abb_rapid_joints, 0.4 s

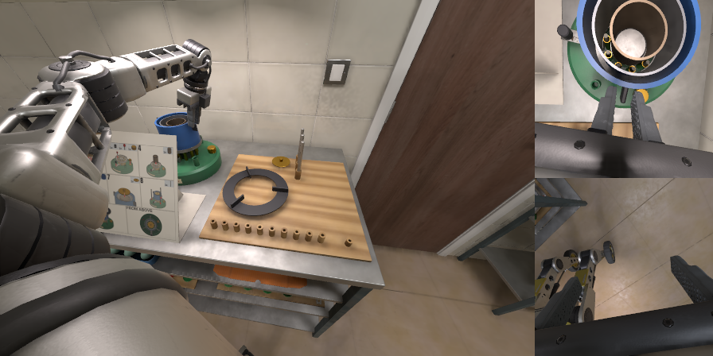R joints 137 103 -114 134 -81 112 -145, 250 -379 214, 0 0 -100, 0 -100 0, 110. L joints 105 59 -104 53 -103 96 95, 478 594 216, -9 33 -94, 97 25 0, 20. Torso joints 458. Base. Head 33 41. Camera 111 46 480, 63 41 -66, 54 -84 0
T_ROB_R: MoveAbsJ [137.1,103.1,-114.4,134.4,-81.3,112.3,-144.7], vmax, fine, tool0;
T_ROB_R: g_MoveTo 110.0;
T_ROB_L: MoveAbsJ [104.9,59.3,-104.0,52.6,-103.4,96.0,95.3], vmax, fine, tool0;
T_ROB_L: g_MoveTo 19.6;
Set_torso [458.5];
Set_base [0.0,0.0,0.0];
Set_head [33.0,41.1];

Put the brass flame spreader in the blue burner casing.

T_ROB_R: MoveAbsJ [137.2,103.1,-114.4,134.5,-81.2,112.3,-144.6], vmax, fine, tool0;
T_ROB_L: MoveAbsJ [106.7,56.8,-103.1,55.5,-104.4,96.8,90.9], vmax, fine, tool0;
